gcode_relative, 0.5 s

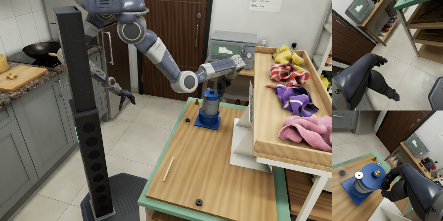R 595 -166 1031, 0 0 -100, 39 92 0, 23, tips 15 28 125, 24 66 126, 7 66 126, -10 40 66, -21 39 59. L 191 288 797, 0 0 -100, -96 -29 0, 96, tips 15 12 123, 21 -106 124, 4 -106 125, -13 -107 122, -28 -104 102. Base. Camera -230 -1092 1655, 39 75 -53, 89 -45 2

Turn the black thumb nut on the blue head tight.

T1 G91 G1 X-0.8 Y0.1 Z0.2 A-0.4 B0.0 C-31.6 S4.1
T1 M100 (thumb) 1.7 14.7 -5.5
T1 M100 (index) -1.0 -6.6 -2.8
T1 M100 (middle) -1.2 -6.5 -3.9
T1 M100 (ring) 0.1 0.5 -2.7
T1 M100 (little) 0.0 0.5 -2.6
T2 G91 G1 X-0.3 Y-0.1 Z0.1
